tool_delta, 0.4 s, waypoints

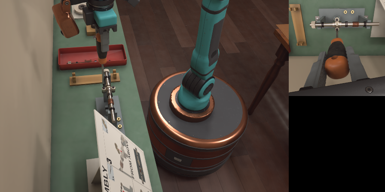R -80 502 629, 0 100 0, 41 0 -91, 31. Camera 1684, 6 75 66, 100 -8 0

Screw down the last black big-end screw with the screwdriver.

R499496500499500384469
